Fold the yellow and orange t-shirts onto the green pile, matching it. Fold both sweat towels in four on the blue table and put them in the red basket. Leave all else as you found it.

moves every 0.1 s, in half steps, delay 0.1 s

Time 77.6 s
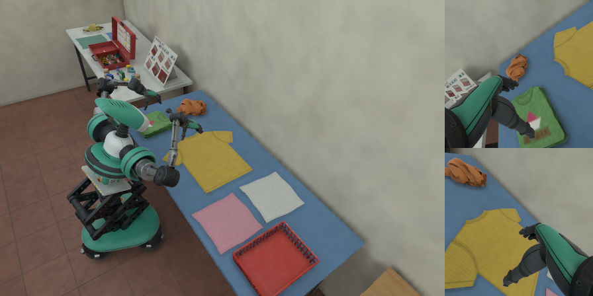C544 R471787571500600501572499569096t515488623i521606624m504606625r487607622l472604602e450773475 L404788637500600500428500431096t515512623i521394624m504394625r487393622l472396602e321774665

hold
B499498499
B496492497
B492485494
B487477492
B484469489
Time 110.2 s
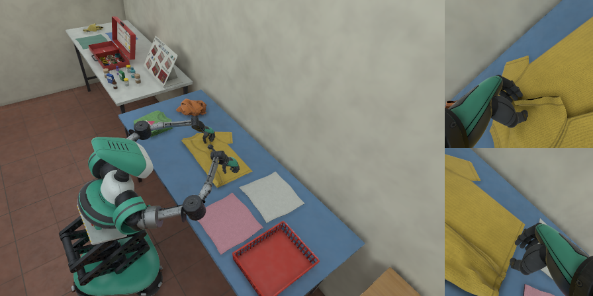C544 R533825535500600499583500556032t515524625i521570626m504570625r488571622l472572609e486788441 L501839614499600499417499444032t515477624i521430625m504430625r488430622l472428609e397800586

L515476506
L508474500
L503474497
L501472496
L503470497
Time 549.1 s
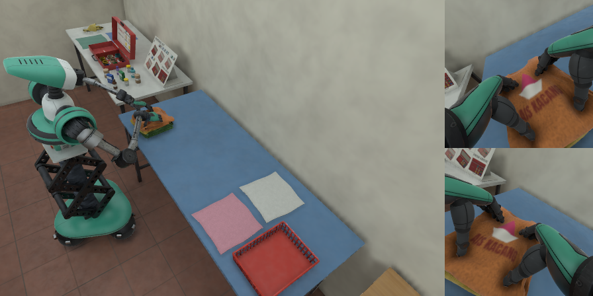C544 R399827639485596525569492572096t515488623i521605625m504606625r487607621l472604602e384799525 L383827658523596481418508443096t515516621i521395624m504394626r488393622l472397603e271769678

R509474498t500501500m500500501 L500474506t499502499
R511462499 L499460510
R509458496 L499454512t500498502
R509452496t500499500 L497450512t501495503
R510448494501498498500 L496450509
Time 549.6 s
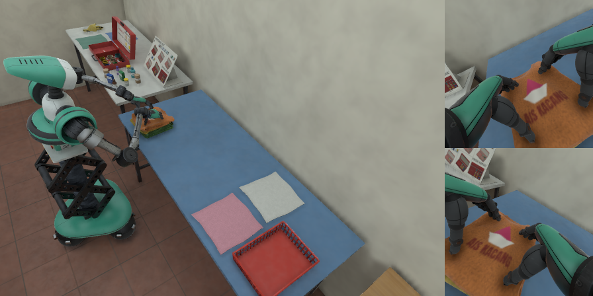C544 R401817639485595526569492572096t515488623i521605625m504606626r487607622l472604602e387796526 L383817660523596481418508443096t515514622i521395624m504394626r488393622l472397603e270765680

R508446492497496495500 L496446507503504503500
R508444492494492492500 L496444509507508504500e498466508
R508444492492490492500 L494442509511510505500e500462506
R506446491492490490500 L494446507511510507500
R504448493492490490500 L495448505511510507500
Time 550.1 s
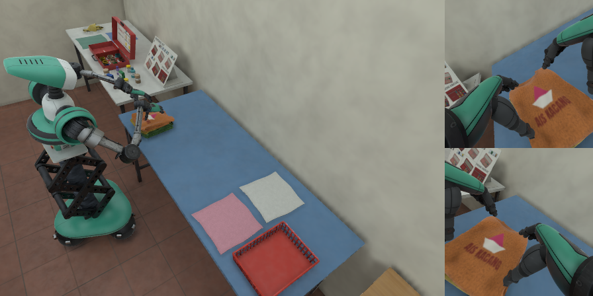C544 R404804637489597520564491576096t515488623i521605625m504606626r487607622l472604602e391790528 L382804662518597486415509449096t515513623i521395624m504394626r488393622l472397603e269757681

R504452493492492492500 L495452505509510506500
R505456495492492492500 L495456505509508506500
R503460495494492492500 L494460507509506504500
R501474496 L497472503505504503500
R501486498
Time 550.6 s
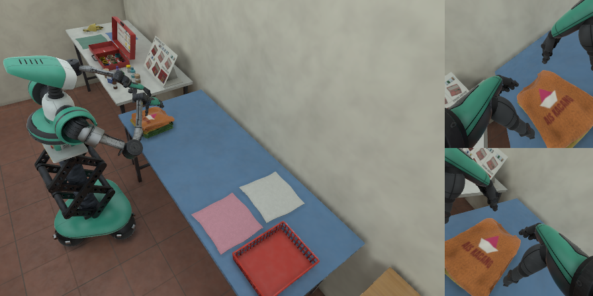C544 R405794635495599515558491581096t515488623i521605625m504606626r487607622l472604602e394785531 L380794664513599493411509455096t515513623i521395624m504394626r488393622l472397603e269752682

L500498500500502500500
hold
hold
hold
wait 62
B500497500
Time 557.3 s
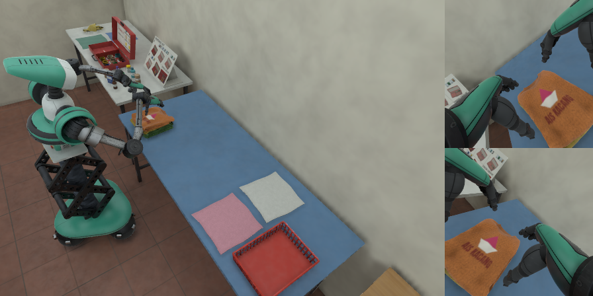C544 R405794635495599515558491581096t515488623i521605625m504606626r487607622l472604602e394785531 L380794664513599493411509456096t515513623i521395624m504394626r488393622l472397603e269752682

B501492499
B501486499
R503500495500500500500 B501480498
R503500497 B501474498
B502469497
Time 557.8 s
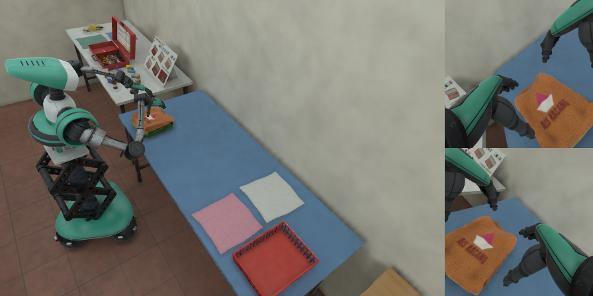C544 R410794629495599514559491581096t515488623i521605625m504606626r487607622l472604602e400785525 L386794658513599492410509456096t515513623i521395624m504394626r488393622l472397603e275752676

R502500499 B503464497
B503458497
B503453496
B503449496
B503445495
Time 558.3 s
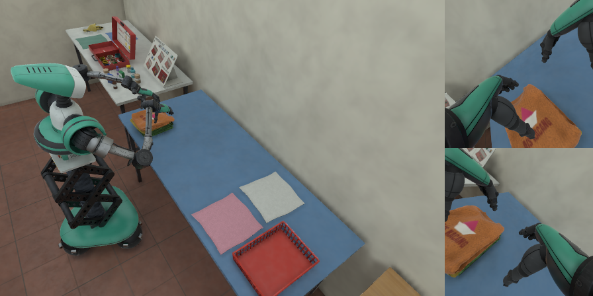C544 R427794612495599514560491580096t515488623i521605625m504606626r487607622l472604602e415785508 L403794641513599492410509457096t515513623i521395624m504394626r488393622l472397603e292752661

B503441495
B504438495
B505435495
B504433494
B504430494
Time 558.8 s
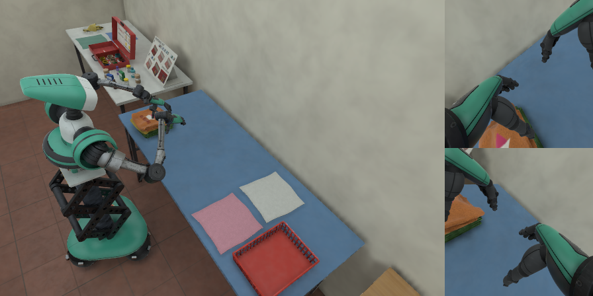C544 R453794583495599514561491579096t515488623i521605625m504606626r487607622l472604602e436785482 L429794613513599492409508459096t515513623i521395624m504394626r488393622l472397603e316752638

B504428494
B505427494
B504427494
B505426494
B504426494
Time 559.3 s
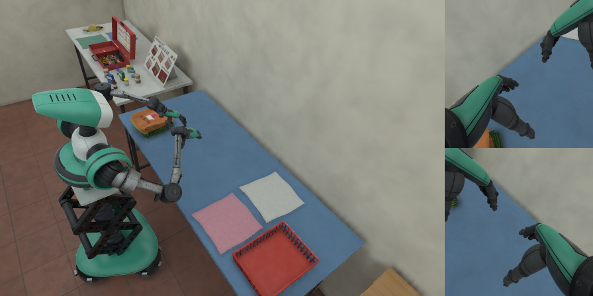C544 R479794553496599515563491577096t515488623i521605625m504606626r487607622l472604602e460785452 L456794583513599492408509461096t515513623i521395624m504394626r488393622l472397603e344752610

B505427494
B504429494
B505430494
B504432494
B504434495
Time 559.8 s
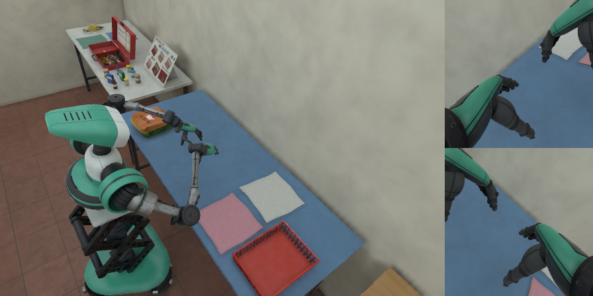C544 R501794526496599515564491576096t515488623i521605625m504606626r487607622l472604602e483785423 L479794556512599492408508463096t515513623i521395624m504394626r488393622l472397603e370752583

B503438495
B504441495
B504445495
B503449496
B503453496
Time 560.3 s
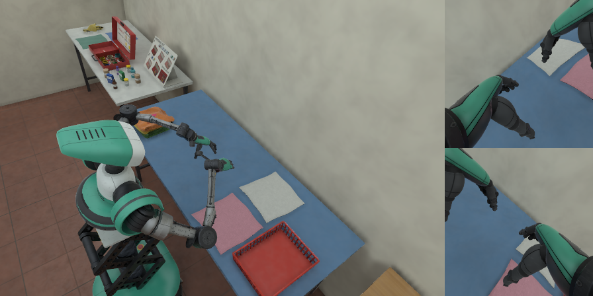C544 R523794499496599515566491575096t515488623i521605625m504606626r487607622l472604602e501785398 L501794530512599491407508465096t515513623i521395624m504394626r488393622l472397603e391752560

B503458496
B502463497
B502468498
B502473498
B501480498
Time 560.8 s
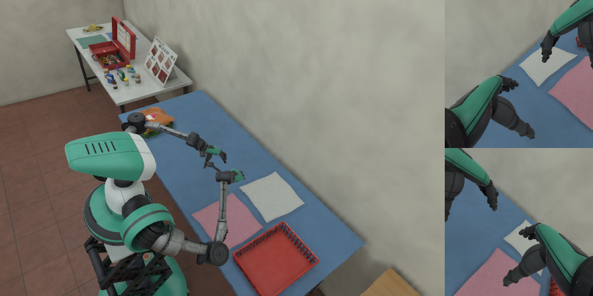C544 R534794485496599515566491574096t515488623i521605625m504606626r487607622l472604602e512785383 L512794516512599491407509465096t515513623i521395624m504394626r488393622l472397603e404752546

B500486498
B501491499
hold
hold
hold
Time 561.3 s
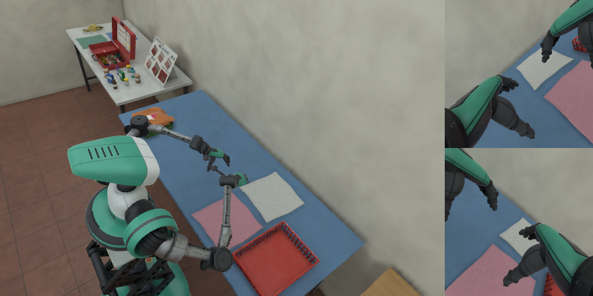C544 R536794481496599515567491574096t515488623i521605625m504606626r487607622l472604602e515785379 L515794513512599491406508466096t515513623i521395624m504394626r488393622l472397603e407752543

hold
hold
hold
hold
hold
hold
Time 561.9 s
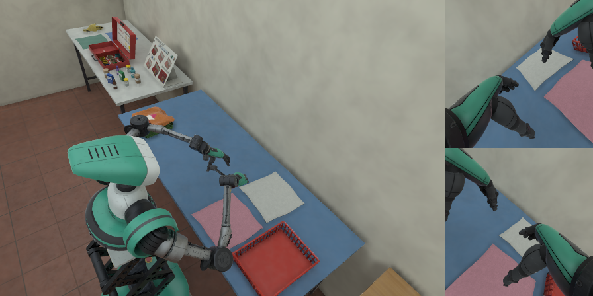C544 R536794482497599515567491574096t515488623i521605625m504606626r487607622l472604602e515785379 L515794513512599491406508466096t515513623i521395624m504394626r488393622l472397603e406752543

hold
hold
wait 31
R497504479498500499500t500504501i500495501m500495500r500495500l500497502 L492504483t500490501i500508501m500504499r500505500l500504502
R495508457t500510502i500490501m500490500r500490500l500493504 L484512467502498501500t500485501i500514501m500510499r500510500l500508504
R492512444498502499500t500511501i500490500m500489500r500489500l500492504 L478516457503496503500t500484501i500514501m500512500r500511500l500511505
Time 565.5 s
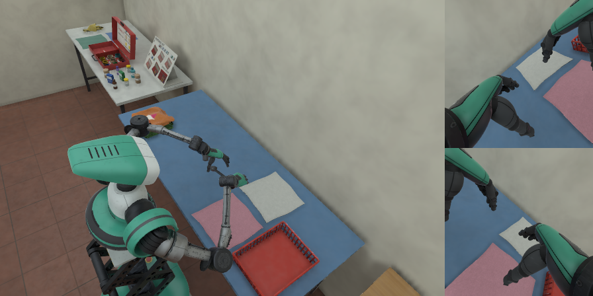C544 R536795476497599514567492574087t515495625i521595627m504599626r487599622l472599605e514785375 L513796509512599492407509465082t515501624i521406625m504401625r488401622l473405607e406753543

R493514442497502497500t500512500i500493499m500489500r500489500l500493503 L479516455503496503500t500486500i500512500m500513500r500511500l500512503
R493518442497502497500t500510499i500492499m500489499r500489500l500493503 L479520455503498503500t500487500i500512500m500513500r500511500l500512502
R492520444496502499500t500510500i500489500m500488500r500489500l500491503 L479524455503498503500t500488500i500511500m500512500r500511500l500512500
R491522442496502499500t500512500i500489500m500488500r500489500l500487502 L479524455503498503500t500489500i500512500m500512500r500511500l500511500
R491526440494502498500t500512500i500488500m500488500r500488500l500486501 L477526455503496503500t500490500i500510500m500512500r500511500l500504500
